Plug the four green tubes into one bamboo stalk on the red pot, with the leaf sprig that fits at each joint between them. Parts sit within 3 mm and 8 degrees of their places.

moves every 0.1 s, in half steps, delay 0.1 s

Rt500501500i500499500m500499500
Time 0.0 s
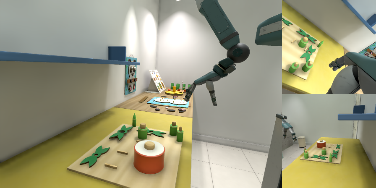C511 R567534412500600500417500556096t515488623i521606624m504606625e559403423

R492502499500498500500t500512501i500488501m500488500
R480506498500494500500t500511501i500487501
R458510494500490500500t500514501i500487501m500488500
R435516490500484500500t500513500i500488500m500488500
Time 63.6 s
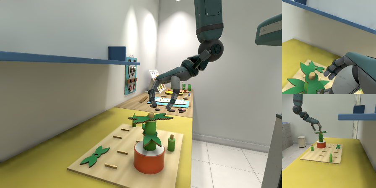C511 R519527368481593469408494539028t515525625i523568626m506568625e549393376

R524500524519486492500t500505499i500496499m500497499
R524500524517486491500t500501500i500499500m501500500
R522502524517486491500t500501500m501500500
R522502524517486491500
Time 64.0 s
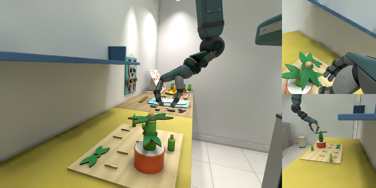C511 R525528373489597480404495529023t515528624i523565625m506566625e550391380

R524506524517486491500
R524512522517486491500
R520536520515488491500
R515566515511490493500
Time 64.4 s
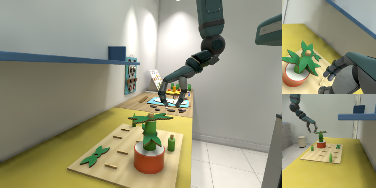C511 R530530378497600491402498518023t515528625i523566626m507566625e549392383

R509588511506494497500
R503596506
R502584502
R502560500500500500500
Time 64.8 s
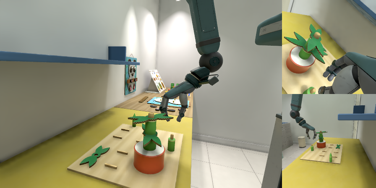C511 R531546380499600495401500514023t515528625i523566626m507566625e544407384

R500534500
hold
hold
hold
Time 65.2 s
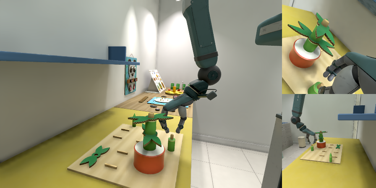C511 R531554380499600495401500514023t515528625i523566626m507566625e542416384

hold
R500512500
R500526500t500505500i500495500m499495500
R500532502
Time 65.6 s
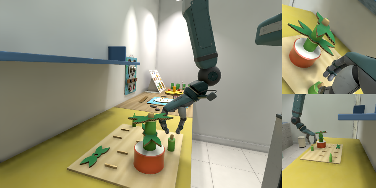C511 R531557380499600495401500514022t515529625i523565626m507565625e542418384

R500528502t500505500i500494500m500495500
R500516500t500505500i500494500m500495500
Rt500505500i500494500m500495500
Rt500505500i500494500m500495500
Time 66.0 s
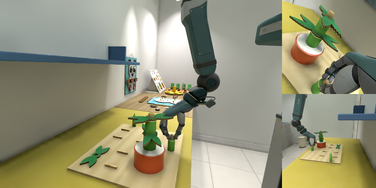C511 R531561380499600495401500514008t515535625i524557626m506559625e542422384

Ri500494500m500495500
Rt500500499i500499499m500495500
R500502500t500506498i499497498m500499499
Rt501514495i499495497m500497497
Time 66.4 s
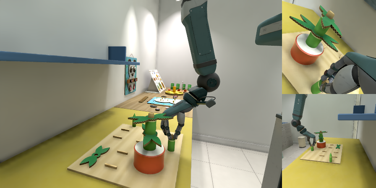C511 R531561380499600495401500514005t515534625i524554626m506555626e542422384

Rt502520493i498492497m500496496
R500498500t502515495i499494498m500495497
R500484500i498493498
R500466500m499493498
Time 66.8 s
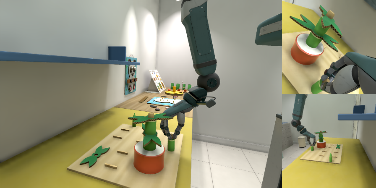C511 R531560380499600495401500514003t515538624i524554625m507557625e542422384

R500436500m499493497
R500412500t502514495
R500396500t502515495i498492497
R502390500t502517494m499492496
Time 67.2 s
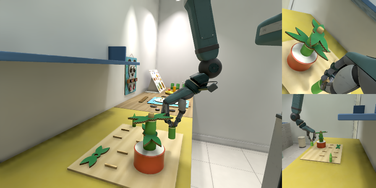C511 R531546380499600495401500515002t515538624i524554626m506556625e544409384

R500388500t502518493i498491496
R496390496500498500500
R480398480500494500500
R461414462500488500500i498493497m500491496
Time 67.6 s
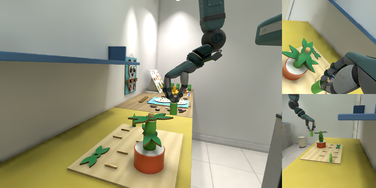C511 R530520379499600495401500513001t515539624i524552625m505556625e556379382

R441446440500484498500
R428476427500480498500
R423496423500482500500
R428506429500484500500
